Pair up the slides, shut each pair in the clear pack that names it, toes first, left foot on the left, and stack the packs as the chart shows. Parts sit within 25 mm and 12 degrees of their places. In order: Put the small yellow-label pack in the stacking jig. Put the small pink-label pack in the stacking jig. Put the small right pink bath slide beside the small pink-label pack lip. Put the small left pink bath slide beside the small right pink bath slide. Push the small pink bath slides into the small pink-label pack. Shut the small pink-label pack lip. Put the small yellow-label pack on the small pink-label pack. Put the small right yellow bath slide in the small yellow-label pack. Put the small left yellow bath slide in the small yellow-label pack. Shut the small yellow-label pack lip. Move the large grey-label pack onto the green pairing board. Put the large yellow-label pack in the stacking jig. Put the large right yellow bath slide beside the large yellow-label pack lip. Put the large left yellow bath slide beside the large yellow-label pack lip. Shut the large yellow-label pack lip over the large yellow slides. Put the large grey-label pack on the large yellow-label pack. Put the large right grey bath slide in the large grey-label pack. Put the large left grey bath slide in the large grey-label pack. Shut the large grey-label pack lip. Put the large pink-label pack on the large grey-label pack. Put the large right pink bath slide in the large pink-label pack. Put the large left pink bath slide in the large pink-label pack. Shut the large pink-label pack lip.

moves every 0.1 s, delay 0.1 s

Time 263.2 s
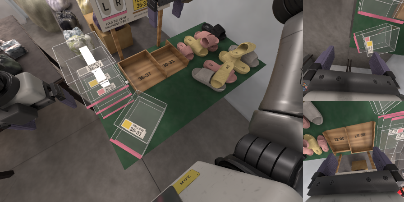C566 R512558355500600500417500444094e586525323 L435568270500600500583500556094e385536207 E466566

hold
E499491
E496470
E493449
E492443
E494458
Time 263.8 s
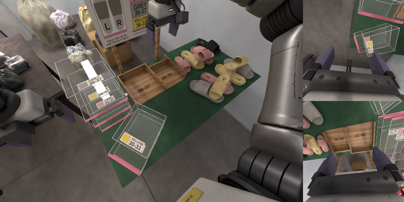C556 R509561352500600500418500442094e584528322 L434571265500600500582500558094e386540201 E465556

hold
hold
hold
hold
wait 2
L498492501502498499500
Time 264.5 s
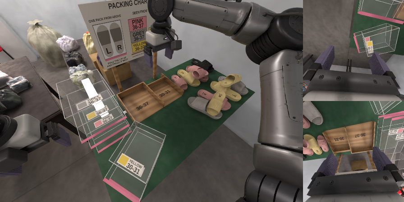C552 R508562351500600500419500441094e583530322 L433572264500600500581500559094e386541199 E464552

L496482503505496498500
L492467506509493497500
L488455509513491496500
L486447510515489495500
L486444511516488495500e504482486
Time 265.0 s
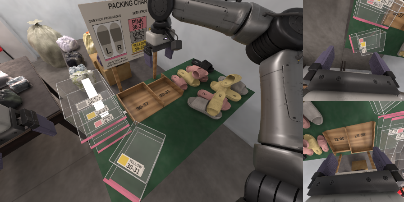C552 R508563351500600500419500441094e583530322 L429556267504599516573486567094e386536193 E464552

L486443511517488496500
L485442510517488498500
L484443510517488498500
L485443511517488499500
L485445510517489500500e510481496
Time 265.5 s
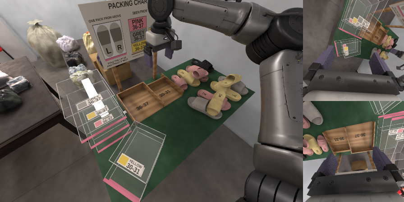C552 R508562351500600500419500441094e583530322 L422527272504590544557462573094e389528189 E464552

L486449509516490500500e510481496
L489462507511492501500
L493476505507495501500
L497489502
L500497500501499500500
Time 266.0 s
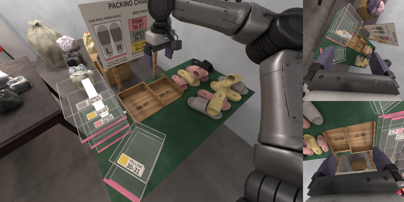C552 R508562351500600500419500441094e583530322 L415503276495576564545444570094e393520188 E464552

hold
hold
B500499501
B500494511
B500485528
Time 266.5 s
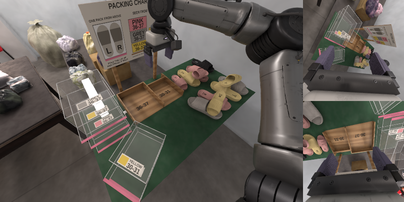C552 R508563351500600500419500441094e583530322 L415503276494576564544444570094e393520188 E464552

B500476545
B499471554
B497471554
L500500500 B497476546
B498485530
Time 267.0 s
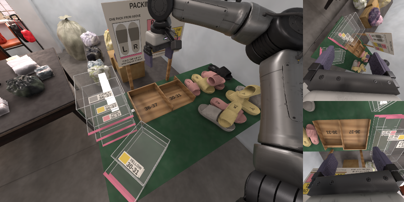C552 R508562351500600500419500441094e583530322 L415503276495576565544444570094e393520188 E464552

hold
hold
hold
hold
hold
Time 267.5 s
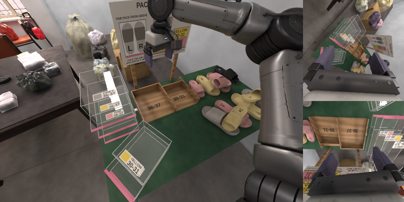C552 R508562351500600500419500441094e583530322 L415503276494576564544444570094e393520188 E464552

hold
hold
R505506499499497500472
R512513497499493499460
R523525495498488498460
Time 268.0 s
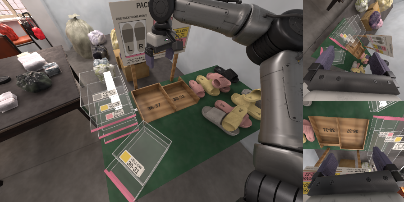C552 R510564351500600499421500439093e584530322 L415503276494576564545444570094e394520188 E464552

R531535493497484497460
R537541492496481496460
R539542492496479495460e532523497
R539543492497479495460e532521494
R539542492497479495460
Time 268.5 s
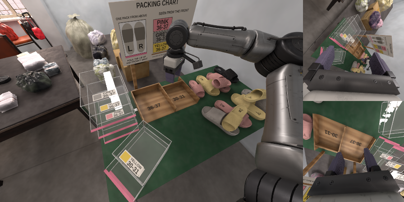C552 R528585347508600495446500416048e599542322 L415503276494576564544444570094e393520188 E464552

R540543492497479495460
R539543492498479495465
R539543492499479495500
R539543493499479494500
R539543493499479494500
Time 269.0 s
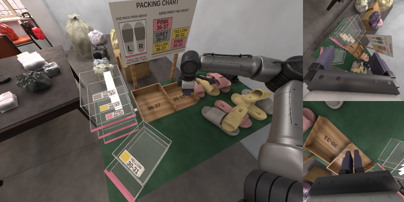C552 R552611343521598498488500401000e619559316 L415503276494576564544444570094e393520188 E464552

R539542493500479495500
R539542493500480495500
R539542493501480494500
R537541494501480495500
R533537494501482496500
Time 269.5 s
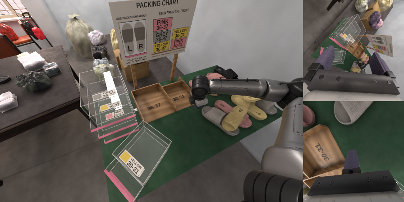C552 R573634339529595508526500404000e633571305 L415503276494576564544444570094e393520188 E464552

R525527495501486496500
R516517497501491497500
R507508500501496499500
hold
hold
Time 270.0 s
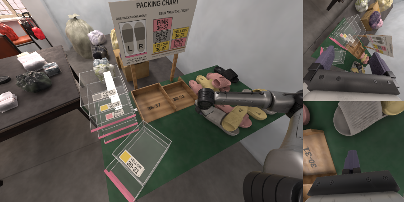C552 R581643338531594514541500409000e637574300 L415503276494576564544444570094e393520188 E464552

hold
R501505500
R503512501
R506522503
R508530504
R509534504
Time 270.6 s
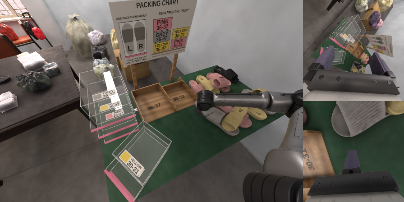C552 R583650339532594514540500408000e636574301 L415503276494576564544444570094e393520188 E464552

R510533504
R512523505
R514512506
R516504507
R517501507
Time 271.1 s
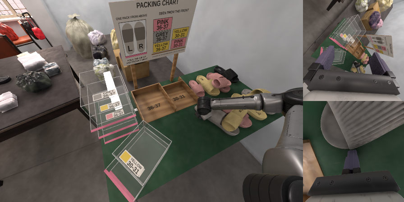C552 R588662341532594514540500408000e635575302 L415503276494576564545444570094e393520188 E464552

R517500507
R515499507
R503497502
R492496497
R491497496
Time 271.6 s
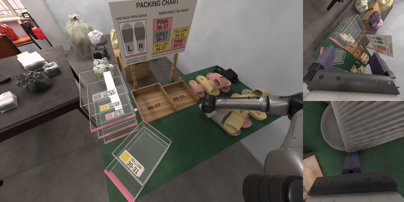C552 R594662344531594514540500409000e638575299 L415503276494576564544444570094e393520188 E464552

hold
hold
hold
R498494500
R497486499
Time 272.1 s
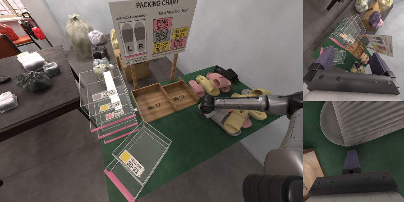C552 R593661343532594514540500409000e638575299 L415503276494576564544444570094e393520188 E464552

R495474498
R492464496500500500510
R485462493501500500509
R477465488500499500528
R466470482500497499500
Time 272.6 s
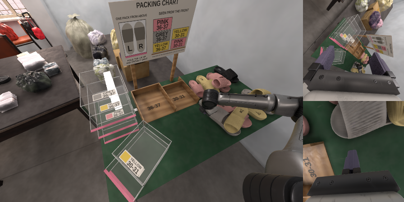C552 R587644340531594515541501409000e640575296 L415503276494576564544444570094e393520188 E464552

R457476478500496499531
R453480476501495499500
R452481474501495499500
R451481473500495499500
R451482474500495498500
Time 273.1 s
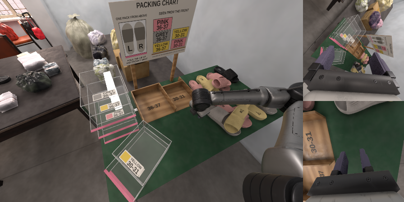C552 R566633329531593518547501412034e630571307 L415503276494576564544444570094e393520188 E464552

R450484476500495498500e448484537
R449485476500496499500
R449485475500496499500
R450486474500495499500
R451486472500495499500e434485520
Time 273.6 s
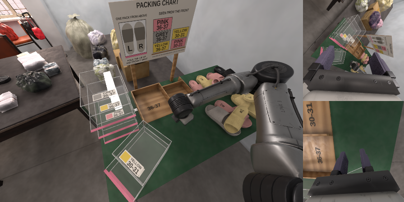C552 R539623315532592522555501416034e602564326 L415503276494576564544444570094e393520188 E464552

R451487470500495499500e430485514
R450489471501495499500e429488509
R450491471501495500500e429482501
R450492472500495499500e430476494
R450493472500495499500e433481489
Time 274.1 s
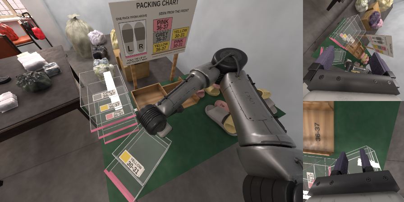C552 R510616298532591527564501423034e555552331 L415503276494576564544444570094e393520188 E464552

R449494473501495499500
R449496473501495499500
R449497472500495500500
R450498472500495500500e446491473
R450498473501494499500e447485467
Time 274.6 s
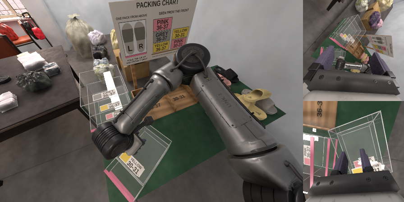C552 R482614283531590531570500429034e522549320 L415503276494576564544444570094e393520188 E464552

R449499473501494499500e451492466
R448500473501495500500e454503466
R451502474501495500500e458508466
R463508481501496500500e469509473
R476514489501497500500
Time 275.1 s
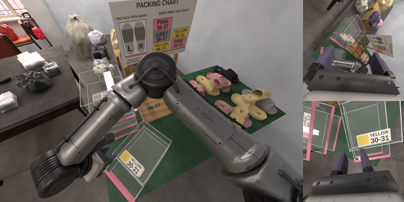C552 R455614268530588536577500436034e498549302 L415503276494576564545444570094e394520188 E464552

R489515498
R499513502
R502508503
hold
hold
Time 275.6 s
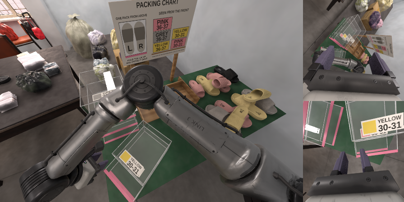C552 R451620267529588537578500438034e496553300 L415503276494576564544444570094e393520188 E464552

hold
R501504502
R502510503
R504519505
R505525507499499500500
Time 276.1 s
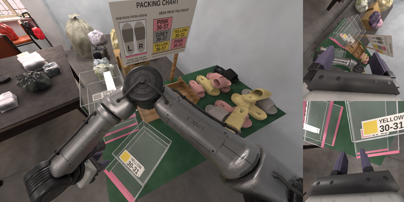C552 R451622267529588537578500438034e496554301 L415503276494576564545444570094e394520188 E464552

R506525508
R506522508
R506520508
R506519508
R506519508e503507504
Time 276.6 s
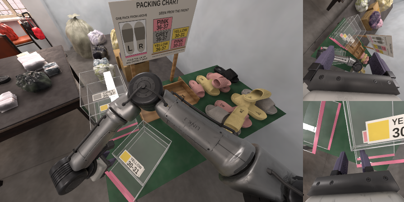C552 R454634272529589536579500438034e498562304 L415503276494576564544444570094e394520188 E464552

R506517507
R504510504
hold
hold
R500500500500500500466
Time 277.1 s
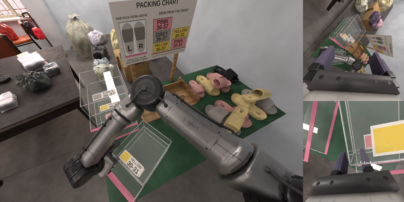C552 R456641274529589537579500438034e499565306 L415503276494576564544444570094e393520188 E464552

hold
hold
hold
hold
hold
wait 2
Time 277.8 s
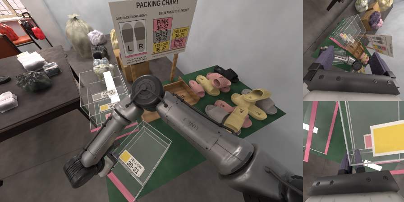C552 R457641274529589537579500438006e499565306 L415503276494576564544444570094e393520188 E464552

hold
hold
R500487500500501500500
R500472501501501500500
R501462502
